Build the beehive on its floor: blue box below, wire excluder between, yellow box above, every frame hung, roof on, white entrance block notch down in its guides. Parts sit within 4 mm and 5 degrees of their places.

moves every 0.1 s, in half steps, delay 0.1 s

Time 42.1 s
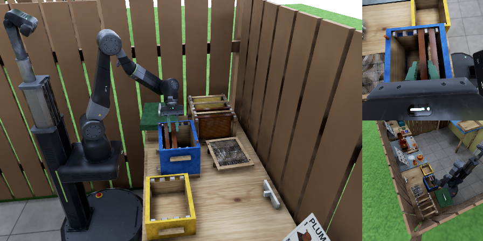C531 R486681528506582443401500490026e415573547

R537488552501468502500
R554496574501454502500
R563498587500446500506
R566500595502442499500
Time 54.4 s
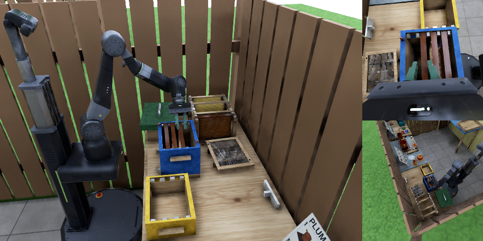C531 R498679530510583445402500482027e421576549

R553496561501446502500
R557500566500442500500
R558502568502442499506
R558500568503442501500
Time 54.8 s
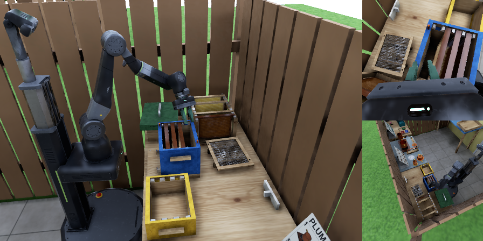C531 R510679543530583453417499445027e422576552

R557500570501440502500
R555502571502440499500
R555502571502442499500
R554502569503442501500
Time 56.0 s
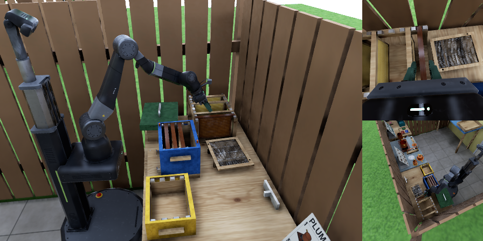C531 R539682582554584504509499400033e433583559

hold
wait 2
R499500496
hold
hold
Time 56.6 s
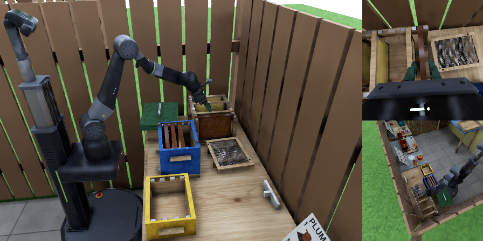C531 R538682581554584504509499400033e433583559

hold
R510522503503498501500
R521542505
R527550504
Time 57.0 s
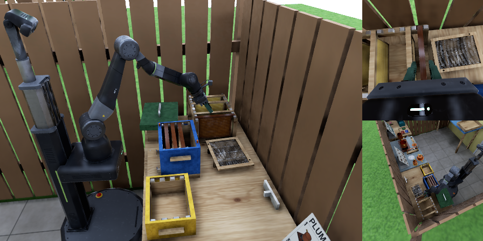C531 R541687582553585505509500400033e436585560

R527548504
R524542501
R518530502
R509516501
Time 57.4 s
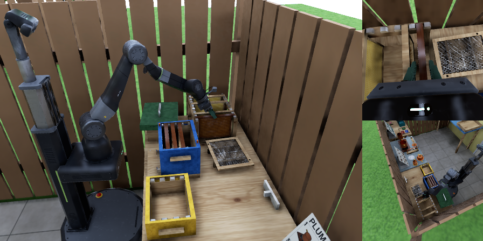C531 R546695582553585505509500400033e444591562

hold
hold
R497500499500500500468
hold
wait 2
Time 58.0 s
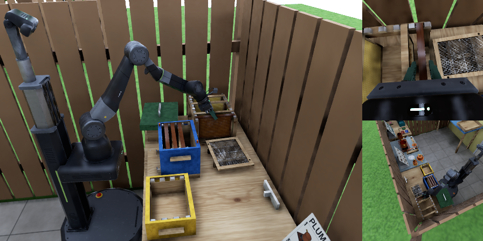C531 R547696582553585505509500400033e444592563

hold
hold
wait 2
R500472500
R500440500
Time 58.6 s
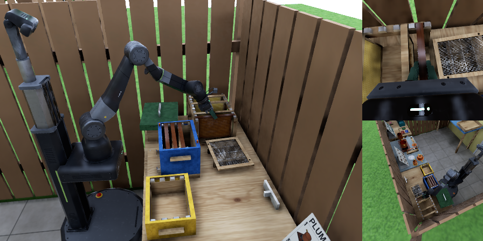C531 R546696582553585505509500400020e443591562

R497414499
R497400499
R500392500
R500394500
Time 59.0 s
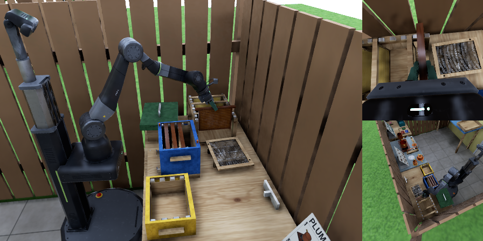C531 R547676582553585505509500400020e435584559

R499396496500502500500
R495398491500504500500
R486412480500516500500
R477430468500526500500
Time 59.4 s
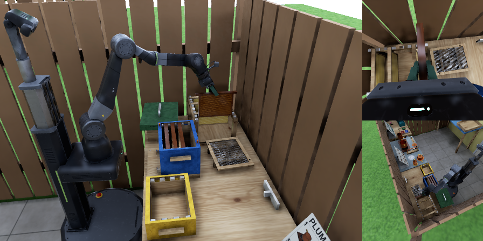C531 R546653581553585504506500400020e428580555

R472454459500532500500
R470474456500534500500
R468488456500536500500
R468494456500536500500
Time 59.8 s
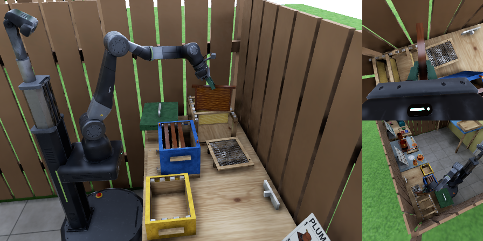C531 R540644572552585491482501402020e422577553

R468498456499534498500
R466498455498534501500
R466498457500534500500
R467500459500536500500
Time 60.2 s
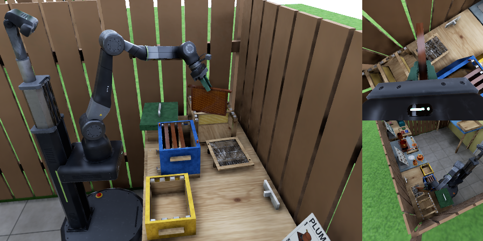C531 R533643563548585477457500410020e418575551

R466498457498536501500
R466498457498534501500
R466500457500534500500
R465500458500536500500
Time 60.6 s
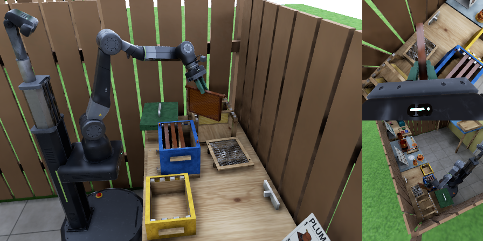C531 R526643553540585465434500425020e416574549

R466498457500536500500
R466498457500534500500
R465500458501534502500
R463500460501534502500
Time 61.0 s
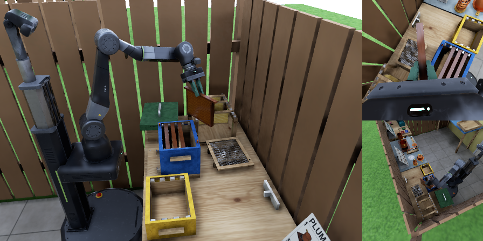C531 R519642544530585456417500445020e415573547

R465500460498536501500
R465498460498536501500
R465500460500534500500
R465500460500534500500
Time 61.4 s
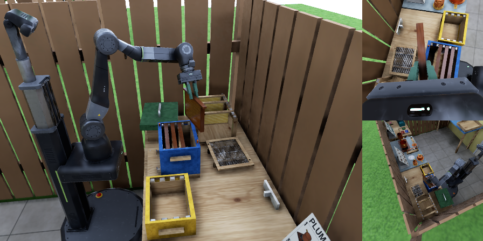C531 R511642535516585449405500469020e414573546

R470508466500530500500
R475520475500522500500
R485534484500514500500
R493542494
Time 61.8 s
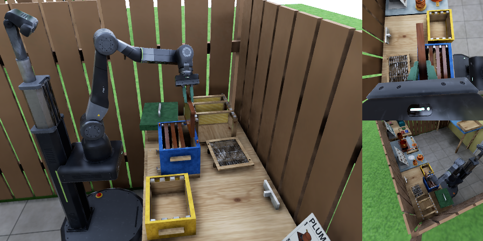C531 R505645528506585447401500489020e415573544

R497528499
R498510501
hold
hold
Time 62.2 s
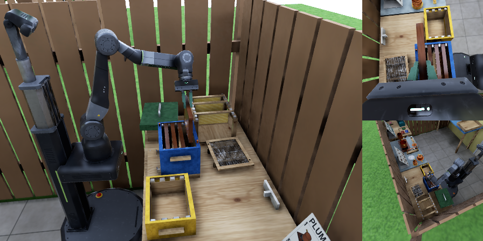C531 R505649528505585447401500490020e416573545

hold
hold
R501500502
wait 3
R499530498
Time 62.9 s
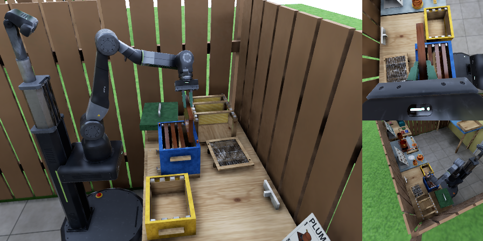C531 R505649528505585447401500490020e416573545

R497562499
R498586501498500501500
R498596501
R498604501
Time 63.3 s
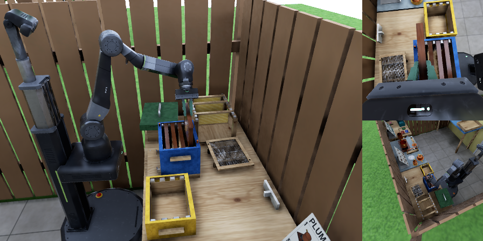C531 R505666528505584447400499490020e422576547

R497604499
R497590499
R498574501500502500500
R496556501
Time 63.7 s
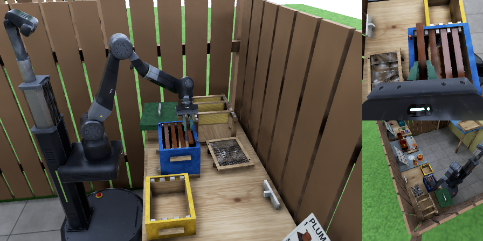C531 R505686528505584447400500491020e431580550

R498540501
R497520499
hold
hold
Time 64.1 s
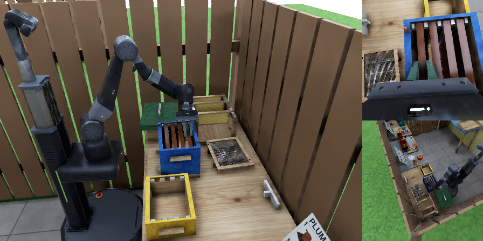C531 R505691528505584446400500491020e434582551

R500500500
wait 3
R497502499500500500510
R497502499500500500507
hold
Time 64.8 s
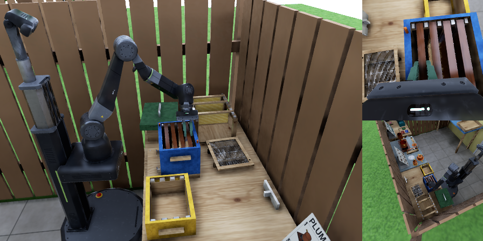C531 R505691528504584446400499491019e434582551

hold
hold
hold
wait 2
R500476500
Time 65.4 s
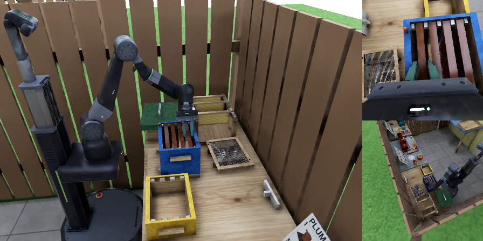C531 R505691528504584446400499491026e434582551

R500450500
R501430497502498499500
R509426495504494500500
R524446484510484503500
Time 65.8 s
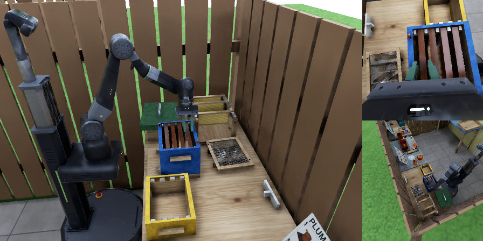C531 R505679528505585448401500490026e427578548

R543476473517472506500
R557506463523464509500
R566528460527460509524
R570542458530456510500
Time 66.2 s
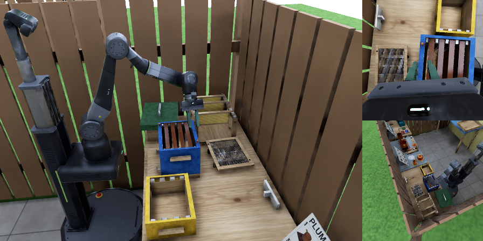C531 R516676522510592462405497468026e431579542

R567548457529454508500
R565554458527456509500
R563558459527458509500
R559564463526460507500
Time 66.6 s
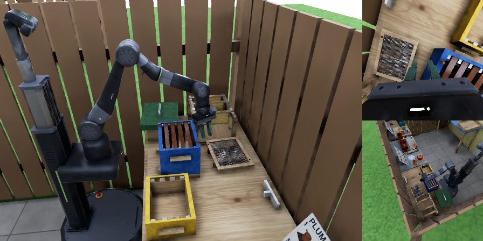C531 R531687512511598487421501438050e446588533

R551570465524464506500
R541578474519470505500
R529580480515478505500
R515568490507488502500
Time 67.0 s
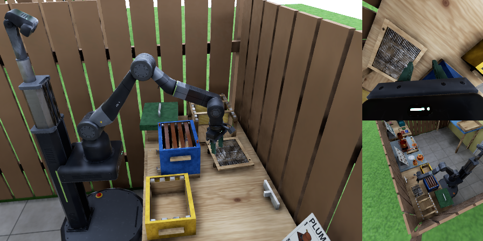C531 R542703506507600506439509421050e461602525

R505550496502496499500
R499526498
R497508499500500500500
hold
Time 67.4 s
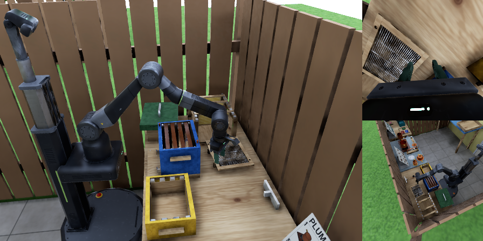C531 R543712505506600508442510419050e464605524

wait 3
R498500501
hold
hold
R498520501
R499540503
R500554504502498499500
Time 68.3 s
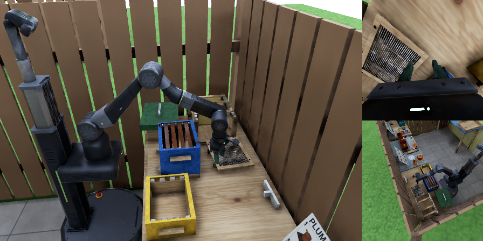C531 R543714505506600508442510419050e466607524

R499554503
R498548501
R500534500
R500518500
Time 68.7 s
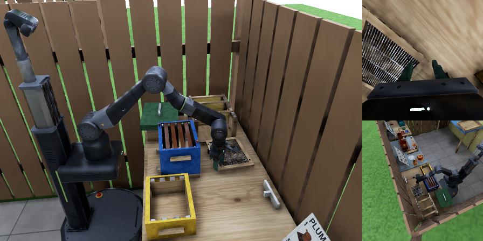C531 R543725505506599509442511419050e469612524

hold
hold
R498500501499500498460
R498500501499500498460
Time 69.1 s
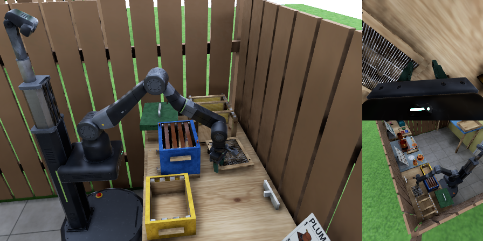C531 R543726505506599509442511419050e469612524

R498500501500500500460
hold
hold
R498502501500500500462
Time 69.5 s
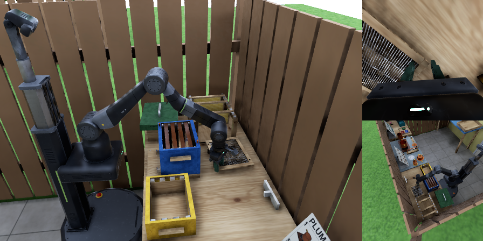C531 R543726505506599509442511419038e469612524

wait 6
R498488501
R498474501
R500468500
R498474501
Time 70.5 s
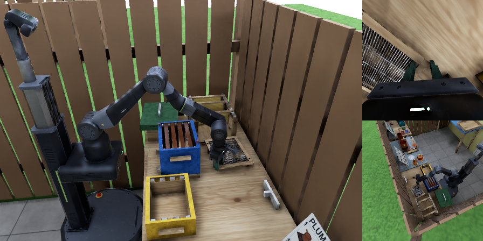C531 R543723505506600508442510419037e468610524

R498484501
hold
hold
R500478500
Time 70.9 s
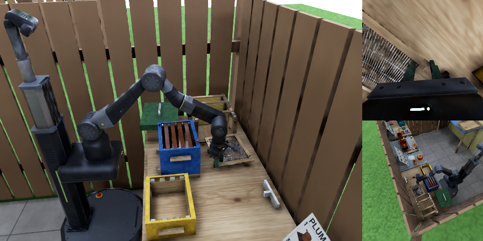C531 R543720505506600508442510419037e467609524

R500452500
R498430501504500499500
R496418500
R489406500
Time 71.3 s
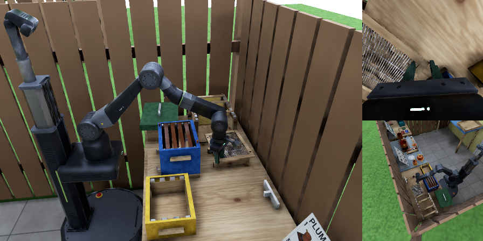C531 R543709505506599509442511419037e462603525

R480402499
R464408496502502499500
R447418495
R429432493502502499500
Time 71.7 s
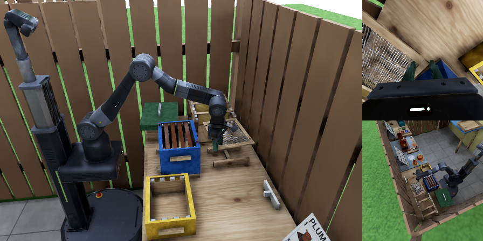C531 R537688504506599509442511419037e450592525

R416446494502504499500
R407462493502504499500
R402476490502504499500
R400484489
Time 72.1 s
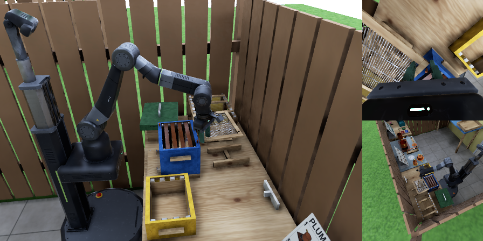C531 R518678502507599509440511421037e433580525

R398488492503504501500
R398490492
R400490489502504499500
R400492489
